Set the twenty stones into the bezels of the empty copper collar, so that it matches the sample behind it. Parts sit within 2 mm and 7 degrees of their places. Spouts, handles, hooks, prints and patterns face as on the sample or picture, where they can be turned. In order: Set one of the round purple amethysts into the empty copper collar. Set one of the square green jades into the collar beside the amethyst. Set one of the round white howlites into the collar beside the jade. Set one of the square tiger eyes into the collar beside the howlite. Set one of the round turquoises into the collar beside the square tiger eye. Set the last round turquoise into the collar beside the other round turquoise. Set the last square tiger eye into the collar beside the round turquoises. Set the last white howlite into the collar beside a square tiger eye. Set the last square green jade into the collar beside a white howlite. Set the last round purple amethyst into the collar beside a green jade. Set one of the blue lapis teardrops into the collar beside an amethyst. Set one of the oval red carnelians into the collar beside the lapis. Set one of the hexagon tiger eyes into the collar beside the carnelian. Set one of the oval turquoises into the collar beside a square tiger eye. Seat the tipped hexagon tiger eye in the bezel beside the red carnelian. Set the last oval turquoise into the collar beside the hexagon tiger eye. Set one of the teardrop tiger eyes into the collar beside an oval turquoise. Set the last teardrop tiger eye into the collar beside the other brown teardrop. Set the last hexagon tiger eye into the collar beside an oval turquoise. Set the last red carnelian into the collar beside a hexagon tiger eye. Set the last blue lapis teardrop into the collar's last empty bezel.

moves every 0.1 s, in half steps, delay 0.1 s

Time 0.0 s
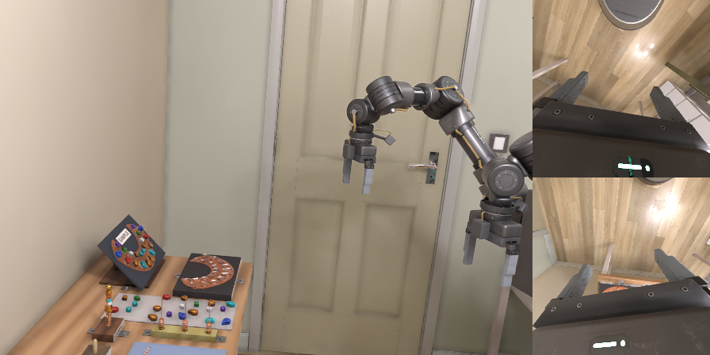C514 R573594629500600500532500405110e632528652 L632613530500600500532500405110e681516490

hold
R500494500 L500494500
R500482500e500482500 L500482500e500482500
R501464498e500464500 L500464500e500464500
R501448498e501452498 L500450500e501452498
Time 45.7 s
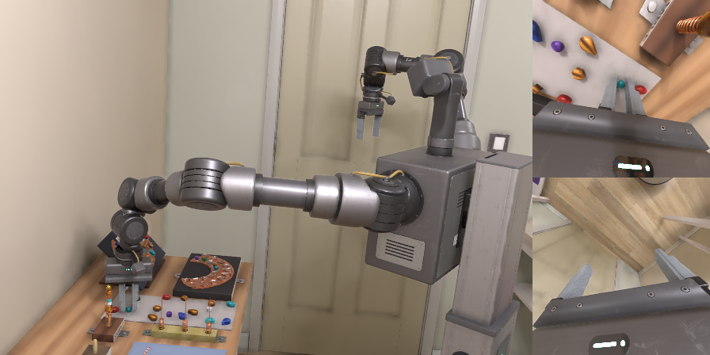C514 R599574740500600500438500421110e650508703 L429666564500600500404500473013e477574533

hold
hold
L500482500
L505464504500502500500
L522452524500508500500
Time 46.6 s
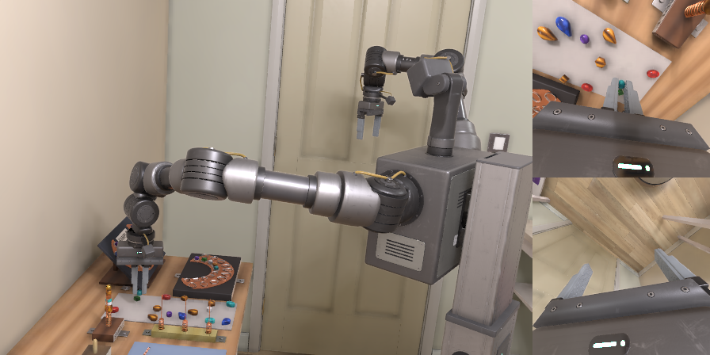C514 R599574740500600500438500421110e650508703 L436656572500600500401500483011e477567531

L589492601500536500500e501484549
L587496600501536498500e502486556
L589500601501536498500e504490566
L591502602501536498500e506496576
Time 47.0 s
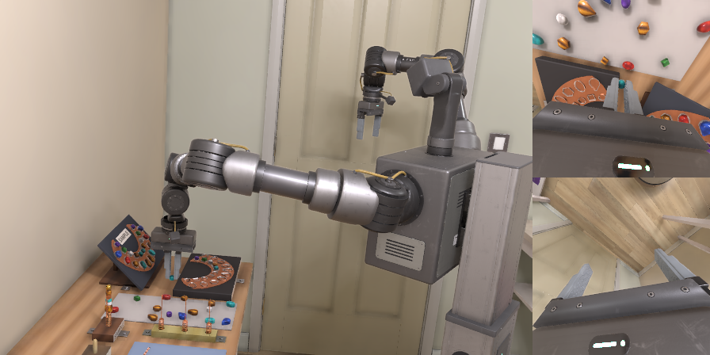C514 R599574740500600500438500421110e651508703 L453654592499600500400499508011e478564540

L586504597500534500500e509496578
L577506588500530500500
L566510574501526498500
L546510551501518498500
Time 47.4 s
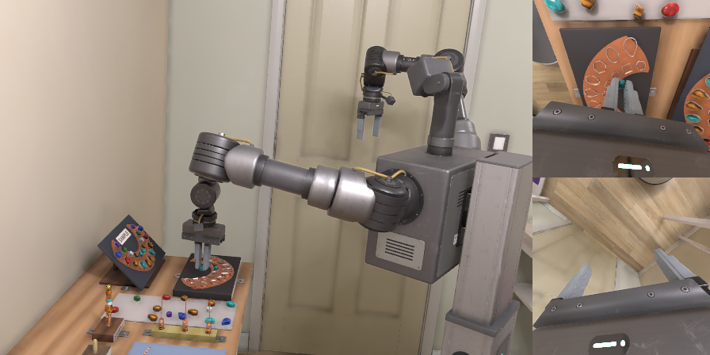C514 R599574740500600500438500421110e651508704 L471655612499600500405499531011e479563556

L527512531501512498500
L512512512
L503512504
L500510500
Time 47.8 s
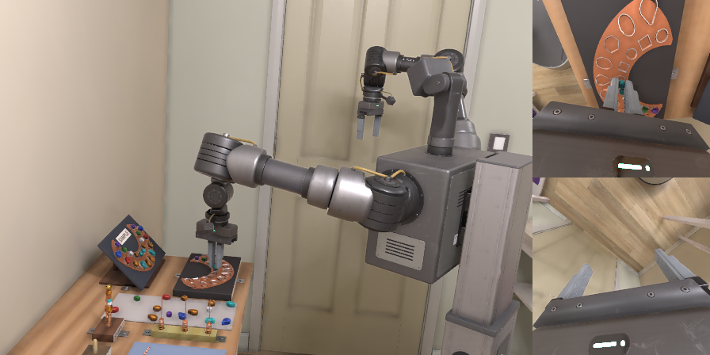C514 R599574740500600500438500421110e651508704 L477657619500600500408500540011e481565563

hold
L500502500
hold
hold
L500502500499510502500
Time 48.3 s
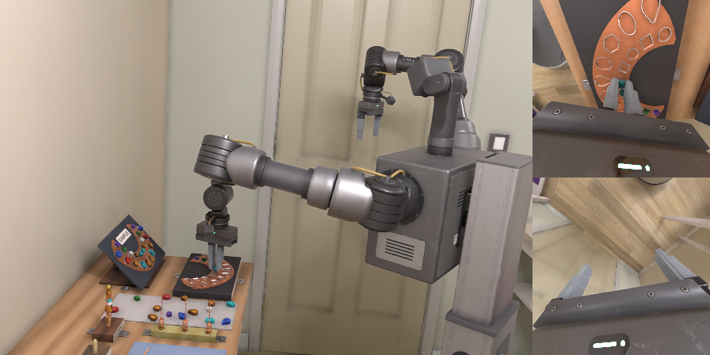C514 R599574740500600500438500421110e651508704 L477659619500600500408500540011e481566563

L500506500499518502500
L501508498500514500500
L501510498
L499510497
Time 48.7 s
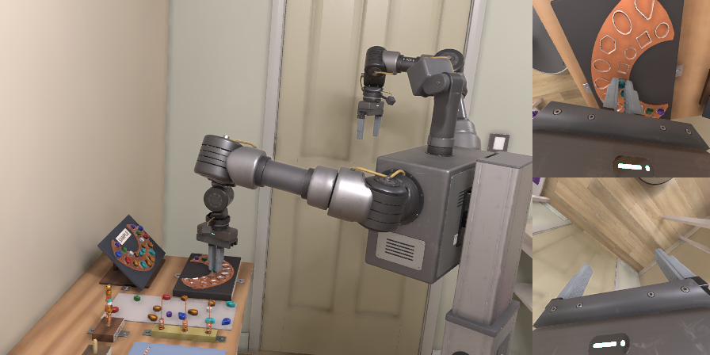C514 R599574740500600500438500421110e651508704 L477660619500600500412500547011e481566564

L498508499
L500504500
hold
L500504500
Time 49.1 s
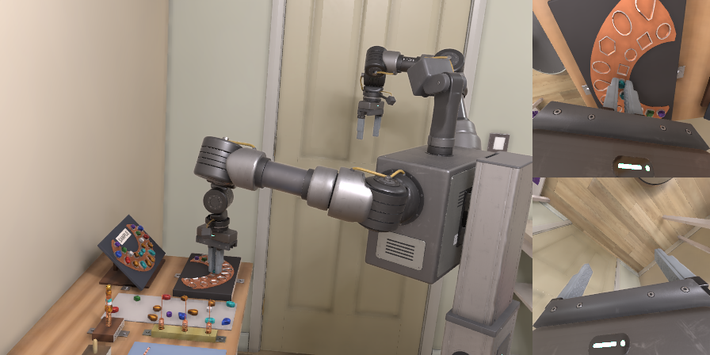C514 R600574740500600500438500421110e651508704 L477661619500600500412500547011e481567563

hold
hold
L500504500500500500510
L500504500500500500504
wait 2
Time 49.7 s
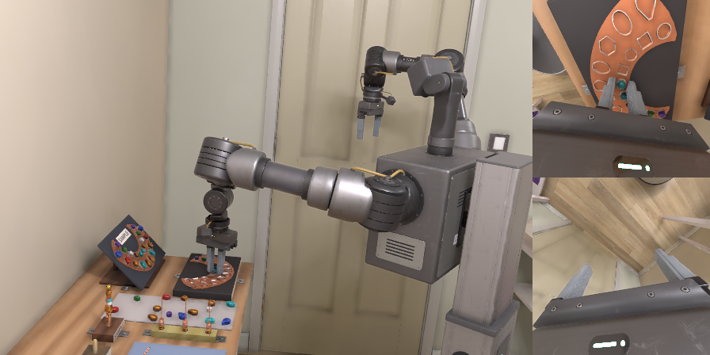C514 R599574740500600500438500421110e651508704 L477661619500600500412500547021e481568564

hold
hold
L500492500
L500478500
L494470488500500500506
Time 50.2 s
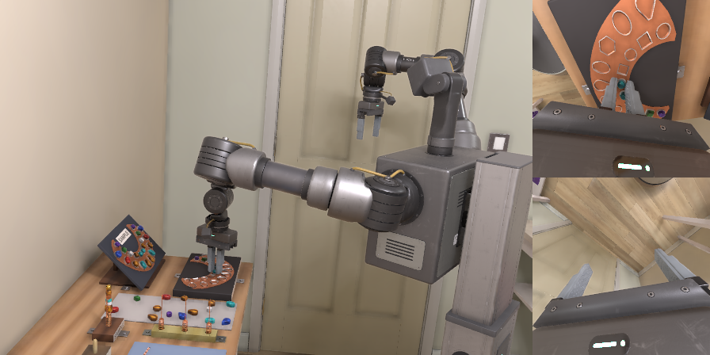C514 R599574740500600500438500421110e651508704 L477661619500600500412500547015e481567563

L484474464
L470484437e489482439
L458490413e488484419
L452496401
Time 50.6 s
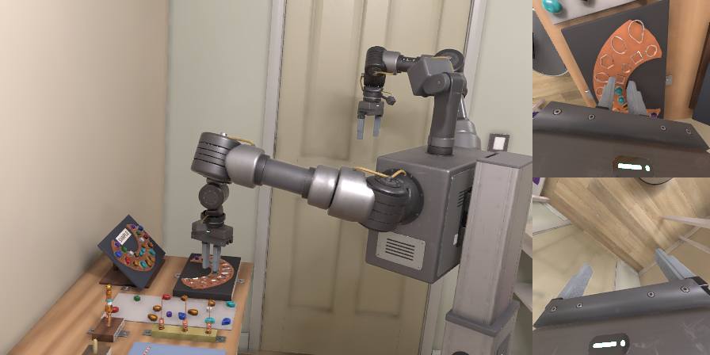C514 R600574740500600500438500421110e651508704 L473656611500600500412500547021e479564557

L450504396
L453510404
L460518416
L470524437
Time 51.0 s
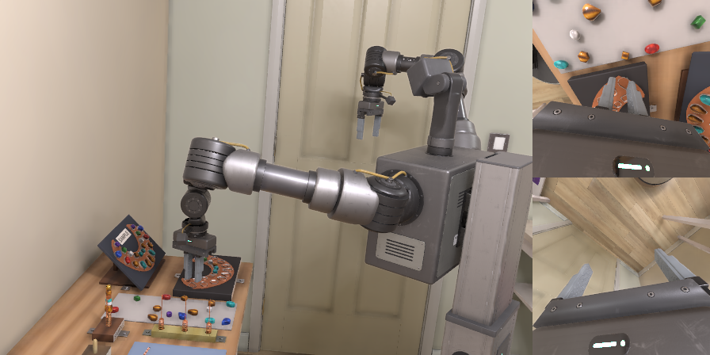C514 R599574740500600500438500421110e651508703 L464657591500600500412500547021e478564539

L481528457
L489524477
L495514491
hold
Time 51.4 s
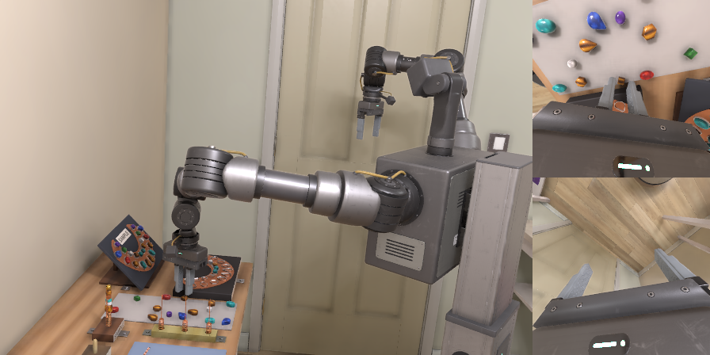C514 R599574740500600500438500421110e651508703 L460662584500600500412500547021e477567531

hold
hold
L500508500
L500518500500498500500
L500520500e498508504
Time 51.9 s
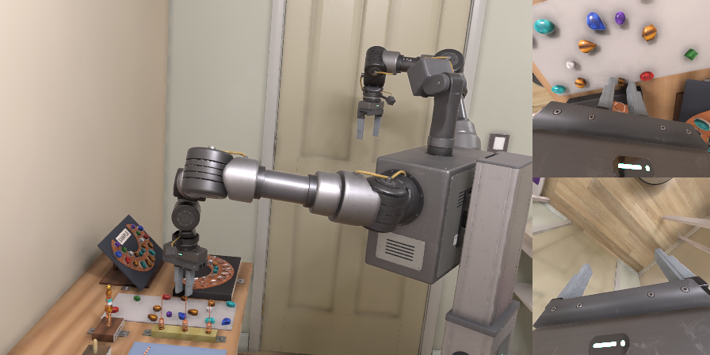C514 R599574740500600500438500421110e651508703 L460663584500600500412500547021e477568531

L500514500e499504502
L500508500e500498500
L502506501
hold
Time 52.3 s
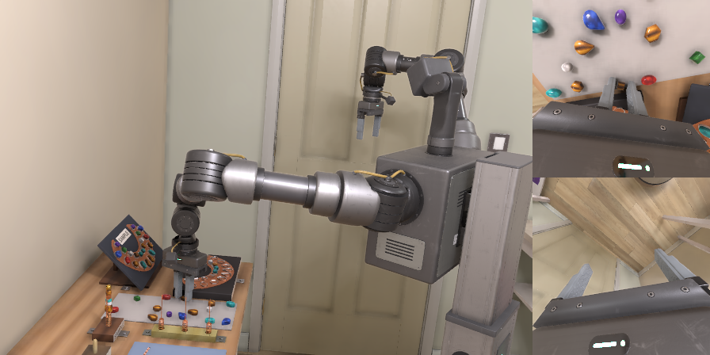C514 R599574740500600500438500421110e651508704 L460666583500600500411500546021e477569532

hold
L500500500500500500479
hold
hold
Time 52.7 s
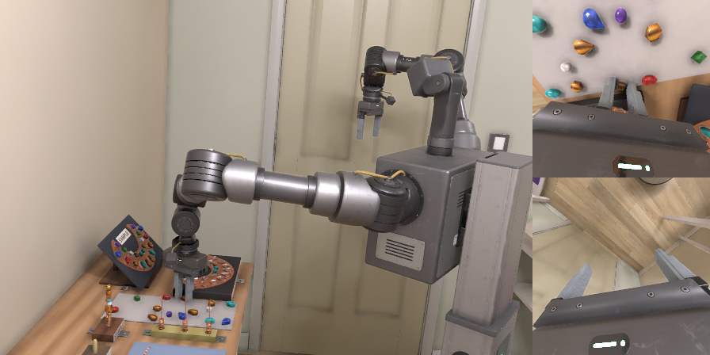C514 R599574740500600500438500421110e651508703 L460666584500600500411500546016e477569532

hold
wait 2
L500482500
L503464504
L514450527502502501500
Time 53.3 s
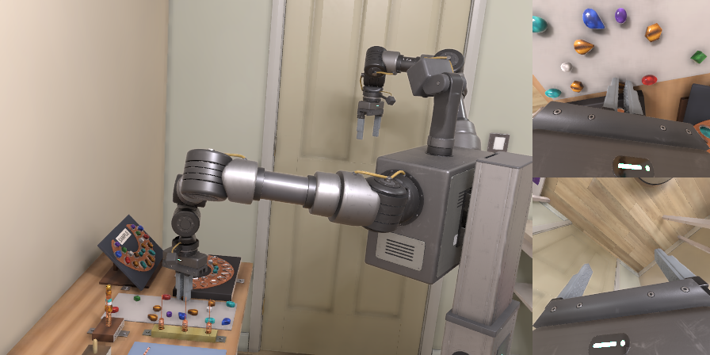C514 R599574740500600500438500421110e651508703 L460666584500600500411500546011e477569532

L529452554500504500500
L542460587500506500500
L552476605498506499500
L552492603500506500500e507492592
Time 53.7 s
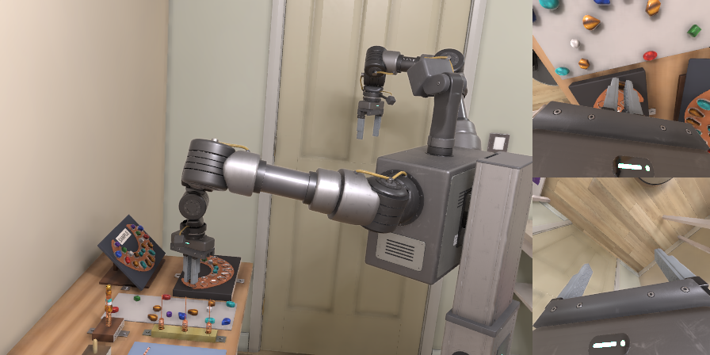C514 R599574740500600500438500421110e651508703 L465656593500600500412500548011e478564538

L544506588500504500500e509498582
L529512559500504500500
L517512535
L506512514
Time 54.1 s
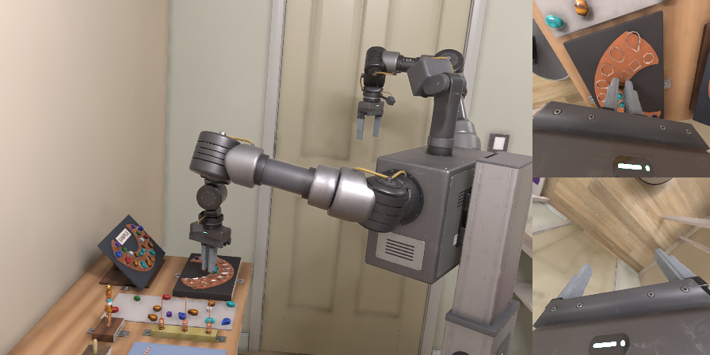C514 R599575740500600500438500421110e651508703 L474656611500600499414500551011e479563555

L503514504
L500510500
hold
hold
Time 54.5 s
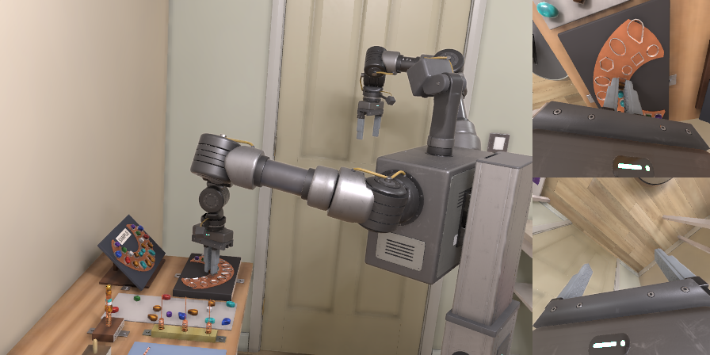C514 R599574740500600500438500421110e650508703 L475659613500600500414500552011e479565557

hold
L500504500
L500508500
L500510500
L500510500
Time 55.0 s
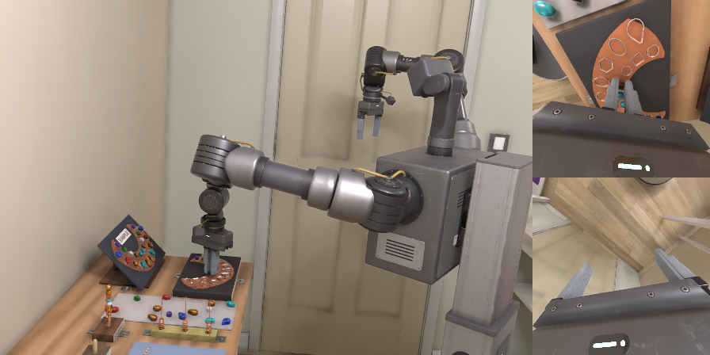C514 R599574740500600500438500421110e651508703 L475660613500600500414500552011e479565557

L501510498
L501508498
hold
L500502500
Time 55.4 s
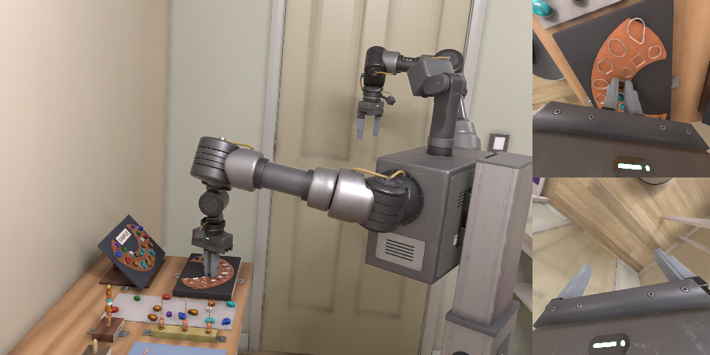C514 R599574740500600500438500421110e651508703 L475661613500600500414500552011e479567557

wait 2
L500502500500500500510
L500502500500500500504
L500494500
L500478500
L502470486502500501506
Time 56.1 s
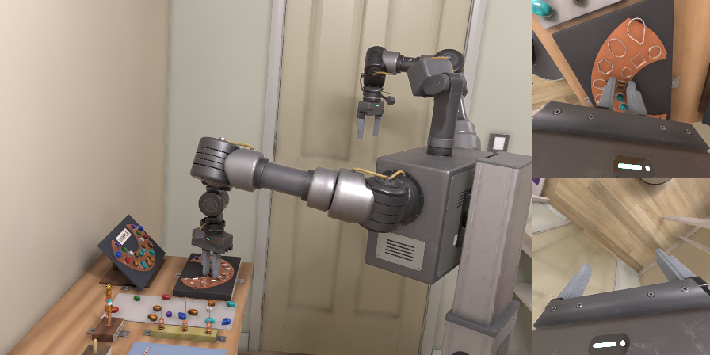C514 R599574740500600500438500421110e651508703 L475661613500600500414500552017e479567557

L505474458
L507482426
L508490400e493486403
L511496385
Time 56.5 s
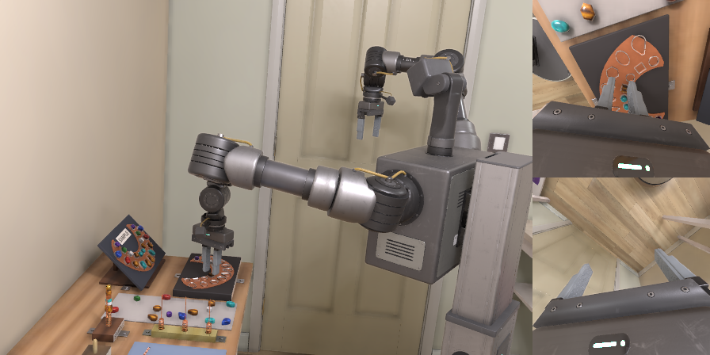C514 R599575740500600500438500421110e650508703 L476656605499600500414499552023e478564549

L512504379
L512510388
L509520402498502499500
L507526426
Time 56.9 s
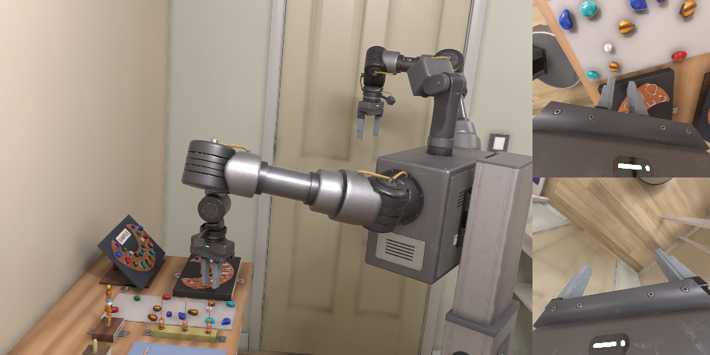C514 R599574740500600500438500421110e651508703 L478657583499600501414499552023e478564526

L506528452
L503524475
hold
L499504497
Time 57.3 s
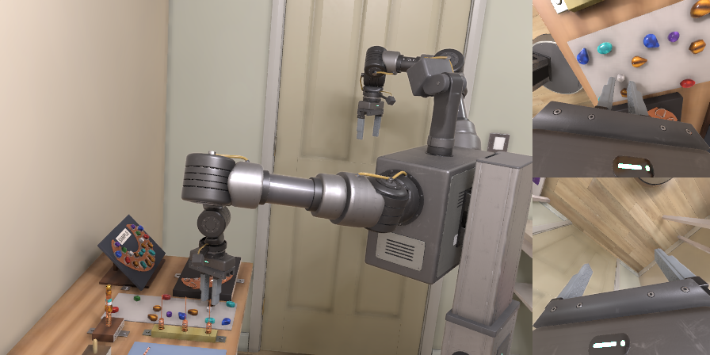C514 R599574740500600500438500421110e651508703 L479662571500600500415500553023e480567516

L500500500
hold
hold
L500510500
L500518500500502500500
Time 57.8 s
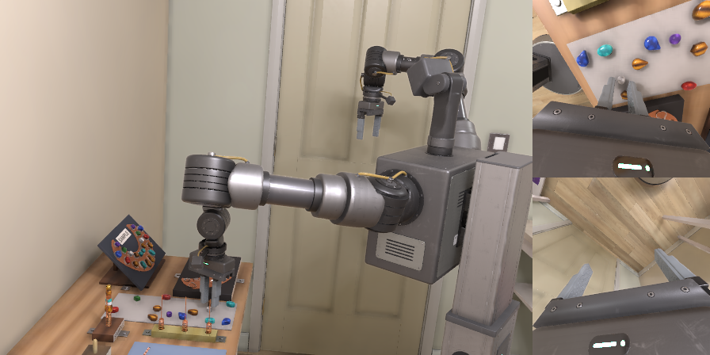C514 R599574740500600500438500421110e651508703 L479662571500600500415500552023e480568516

L500520500
L500514500500502500500
L502508501
L502504501
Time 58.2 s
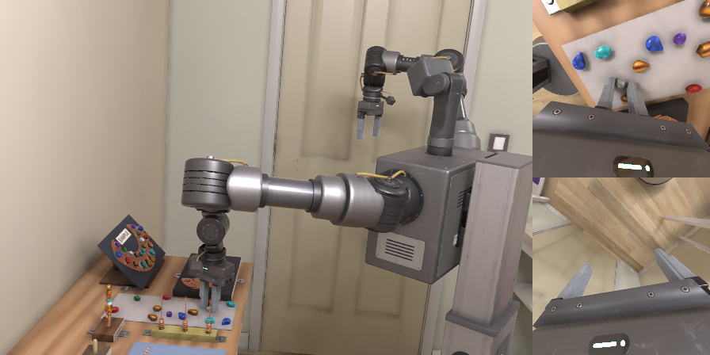C514 R599574740500600500438500421110e651508703 L479666571500600500415500553023e479570517

L500502500
hold
L500500500500500500477
hold
hold
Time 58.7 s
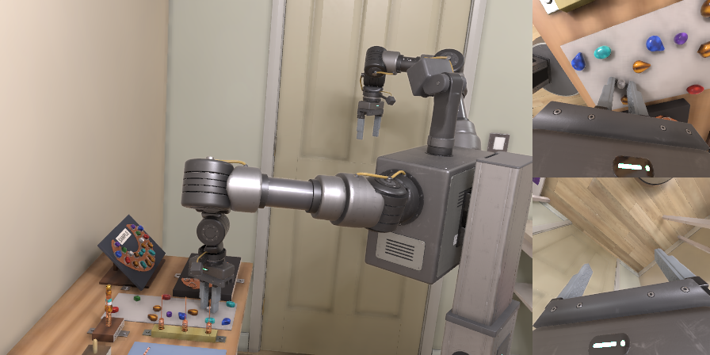C514 R599574740500600500438500421110e651508703 L479666571500600500416500554023e479570517

hold
hold
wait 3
L501482498
L501464503e504474497
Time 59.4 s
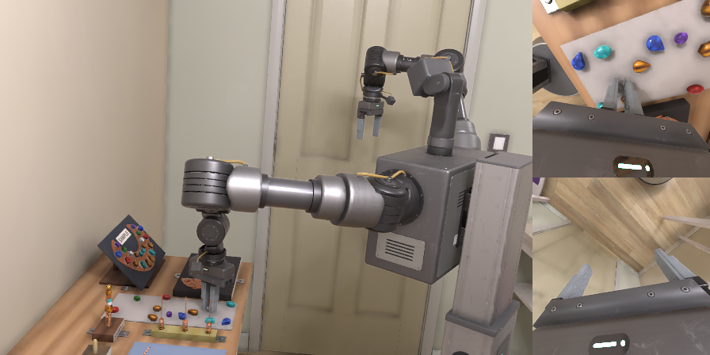C514 R599574740500600500438500421110e651508703 L479666571500600500416500554012e479570517

L495452524500496500500
L489452550500490500500
L483462581500482500500
L480476597500478500500
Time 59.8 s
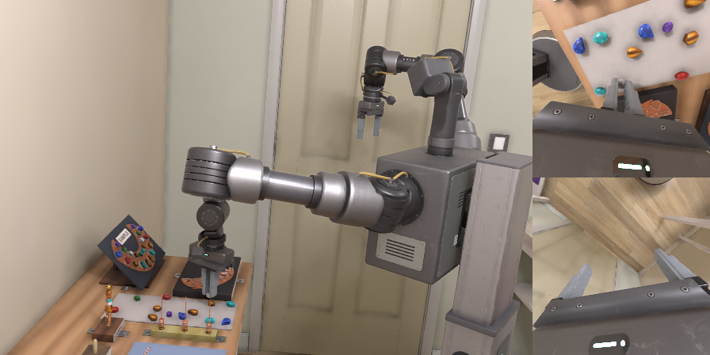C514 R599574740500600500438500421110e651508703 L477657578500600500413500550012e479565520

L477488607500478500500
L477496607500478500500
L480504597502478501500e501500594
L486508580502482501500
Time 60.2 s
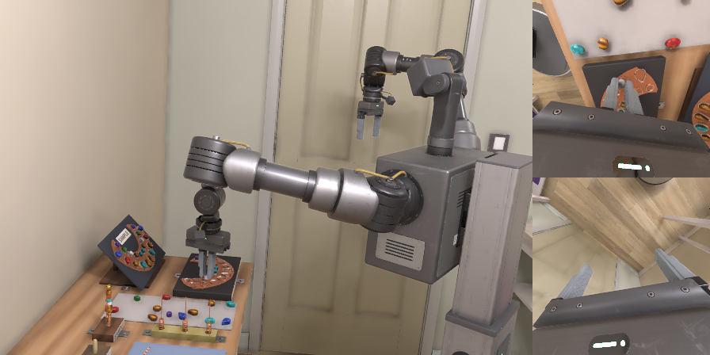C514 R599574740500600500438500421110e651508703 L473655598500600500407500536012e478563540

L489510555502488501500
L493512532500494500500
L496514513500496500500
L498514504
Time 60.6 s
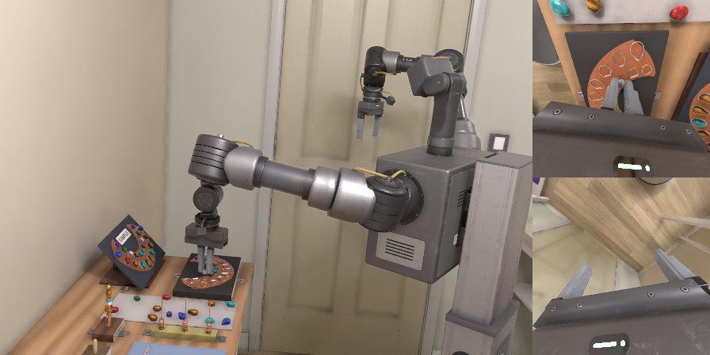C514 R599574740500600500438500421110e651508703 L471657608500600500404500528012e479564552

hold
hold
L501500498
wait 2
L500504500
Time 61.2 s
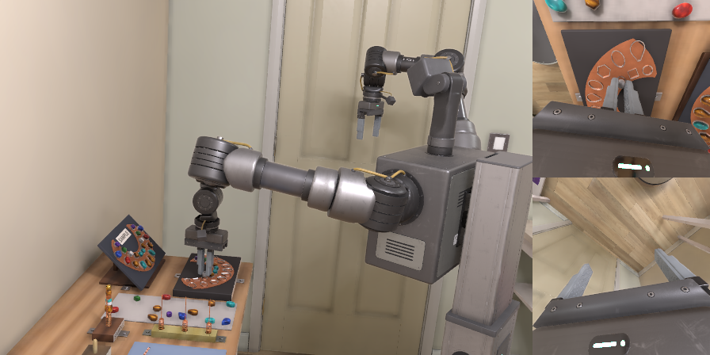C514 R599574740500600500438500421110e651508703 L471659609500600500404500528012e479566553

L500508500
L500510500
L500510500
L500510500
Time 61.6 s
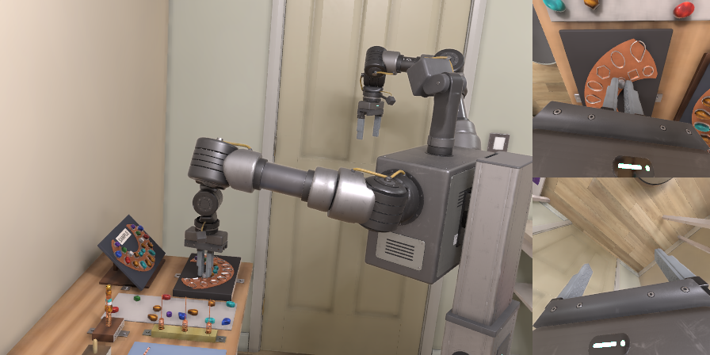C514 R599574740500600500438500421110e651508703 L471660609500600500404500528012e478566553

L501508498
hold
L500504500
L500504500
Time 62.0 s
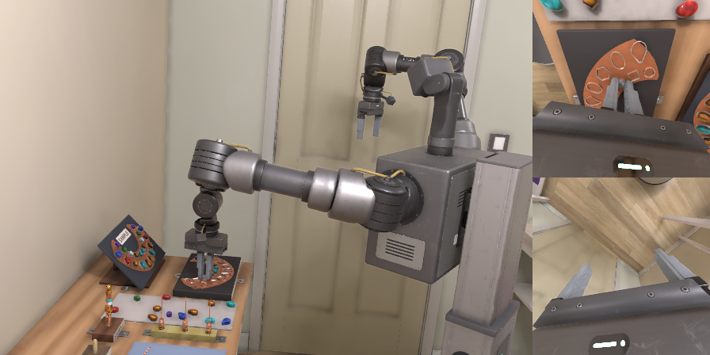C514 R599574740500600500438500421110e651508703 L471661609500600500404500528012e478567553

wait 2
L500504500500502500510
L500504500500502500504
L500494500
L500478500
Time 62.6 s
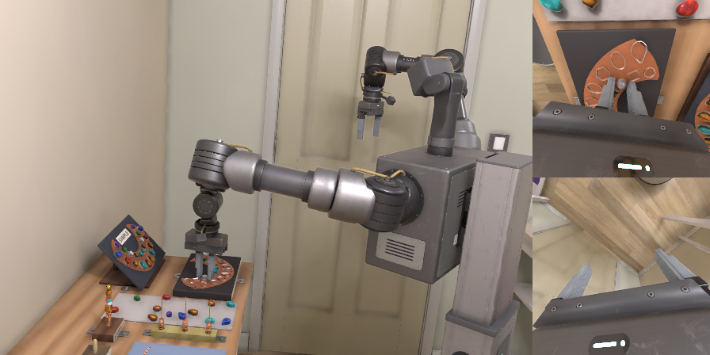C514 R599574740500600500438500421110e651508704 L471661609500600500404500529022e478567553

L488470492500504500500
L469474476500510500505
L444482460500518500500
L424490446500526500500
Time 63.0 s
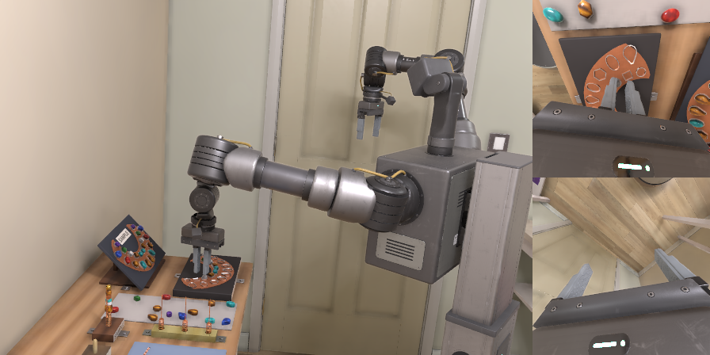C514 R600574740500600500438500421110e651508703 L467657606500600500406500533020e478565551

L412496438500532500500e499488466
L407498435500532500500
L407498435500532500500
L411504435502532501500
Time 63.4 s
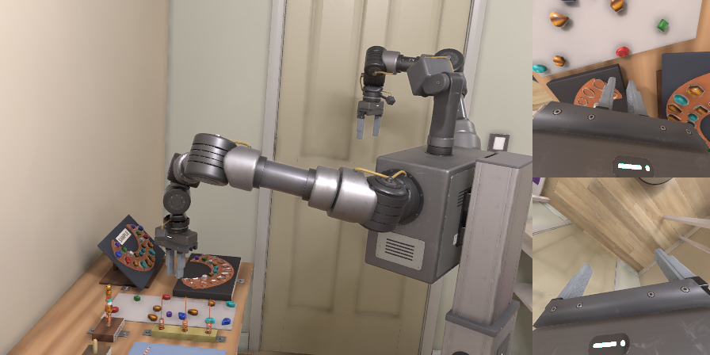C514 R599574740500600500438500421110e651508704 L450656594500600500414500552021e478563545

L416512439501530503500
L424520446499526502500e496532505
L444526460499520502500e496538509
L466528475500514500500e497536507
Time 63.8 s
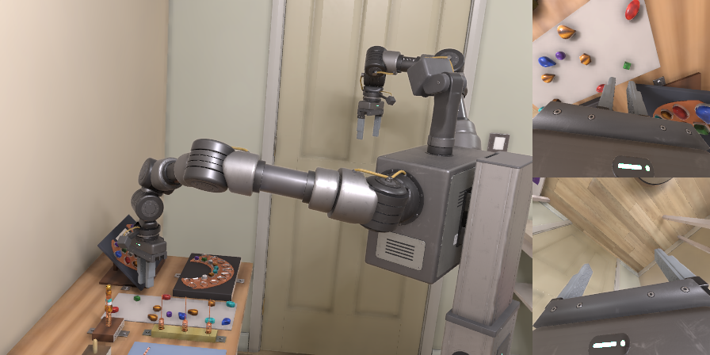C514 R599574740500600500438500421110e651508704 L434658582500600500426500567021e477566543

L482522487499508502500
L493512497
L498504499
L500502500500500500500
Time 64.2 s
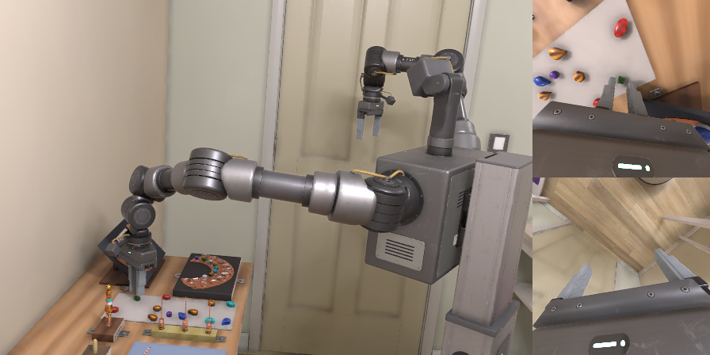C514 R599574740500600500438500421110e651508703 L430662580500600500429500571021e477571545

hold
hold
hold
L500508500
L500516500
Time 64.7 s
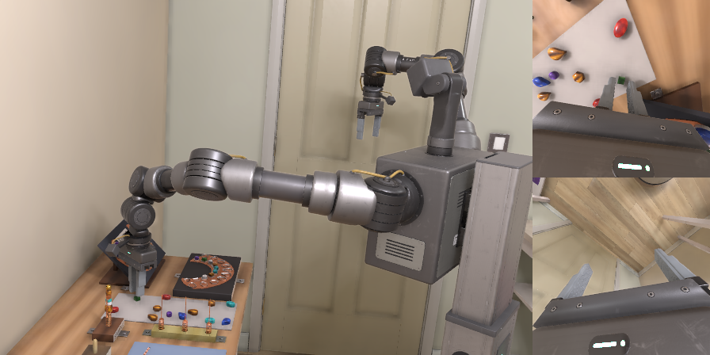C514 R599574740500600500438500421110e651508703 L430662580500600500429500571021e477571545

L500520500
L500516500
L500510500
hold
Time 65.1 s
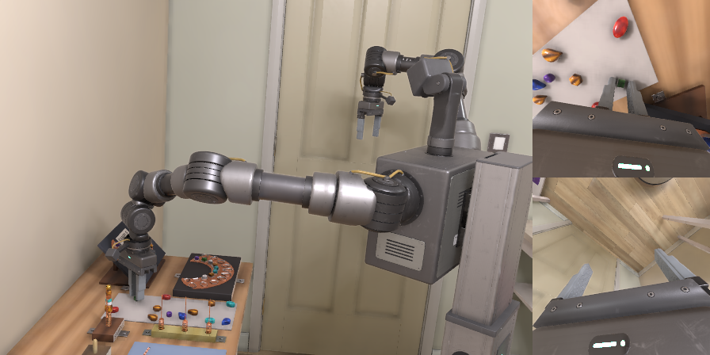C514 R599574740500600500438500421110e651508703 L430666580500600500429500571021e477574545

hold
L500500500500498500479
hold
L500500500500500500500
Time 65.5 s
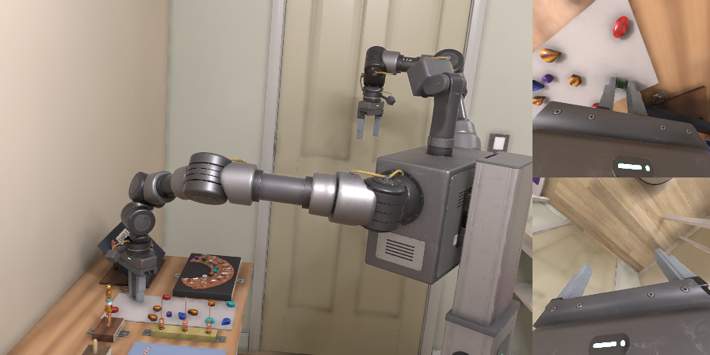C514 R599574740500600500438500421110e651508703 L430666580500600500429500570013e477574545

hold
hold
hold
L501482498
L505464503
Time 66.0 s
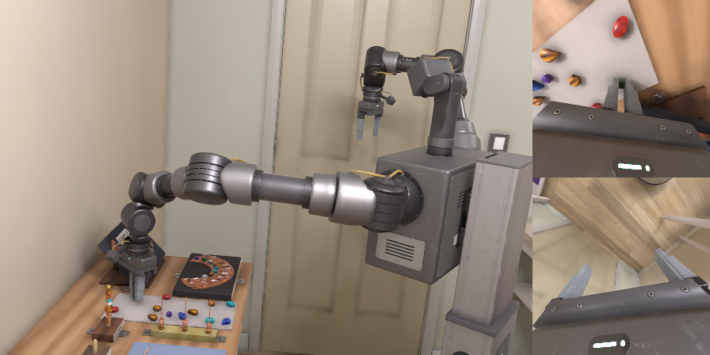C514 R599574740500600500438500421110e651508703 L430666580500600500429500571011e477574545

L525452517500508500500
L550450535500516500500
L576460554500526500500
L590474566500532500500
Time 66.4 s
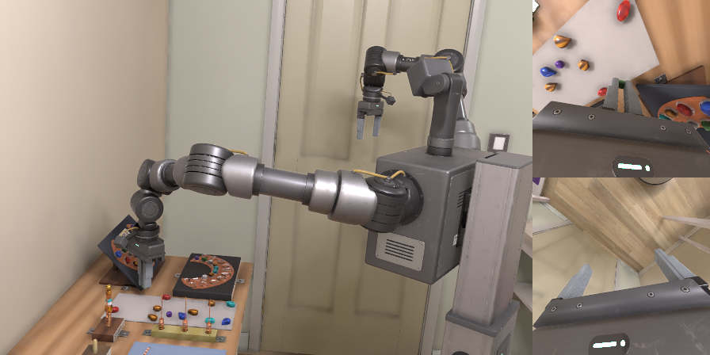C514 R599574740500600500438500421110e650508703 L437657584500600500434499575011e477568543

L599488572501534498500
L599496575501534498500e504484529
L589504565501532498500
L577508557500528500500
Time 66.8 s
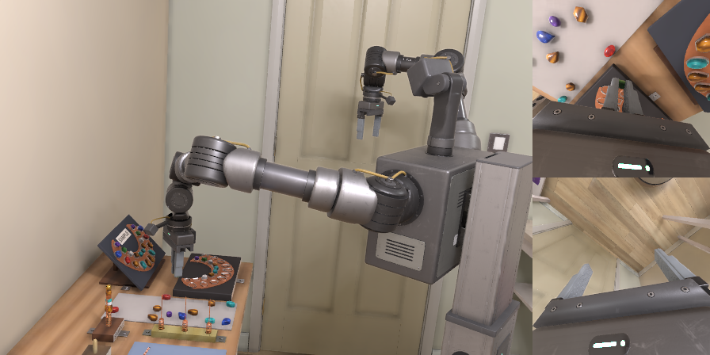C514 R599574740500600500438500421110e651508703 L456655598500600500453500588011e478564544

L555512538500518500500
L533512525500510500500
L514514509
L504514502501502498500
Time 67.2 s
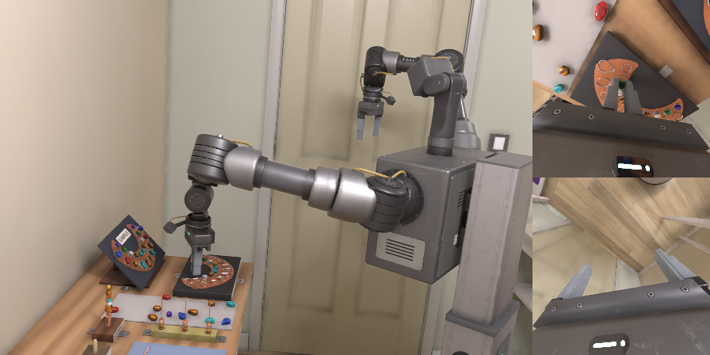C514 R599574740500600500438500421110e651508703 L465657605499600500464500593011e478564550

L500510500
L500504500
hold
hold
hold
